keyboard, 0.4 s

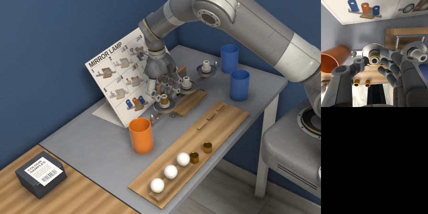R -63 807 1098, 3 100 3, 70 -4 71, 33, tips 0 -28 176, 30 23 177, 0 29 179, -30 22 177. Base. Camera 948, -6 62 78, 100 9 0

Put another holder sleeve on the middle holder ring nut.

> d24 r27 s23 q2 z8 thumb 0 -4 -1 index 0 5 0 middle 0 1 -1 ring 0 6 0
